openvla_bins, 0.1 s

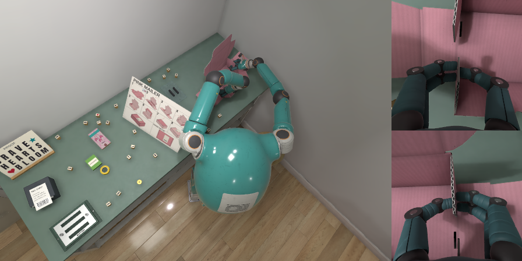R 259 -475 1664, -65 -14 75, 61 -69 40, 0, tips 0 -10 129, 12 5 129, -12 5 131. L 177 -266 1558, -46 10 88, 61 -68 40, 0, tips 0 9 129, 12 -5 130, -12 -6 130. Base. Camera 2133, 12 -40 -91

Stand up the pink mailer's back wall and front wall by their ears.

128 128 128 128 127 126 0 128 128 128 128 128 128 128 128 128 128 128 130 124 133 123 0 128 128 128 128 128 128 128 128 128 128 128 128
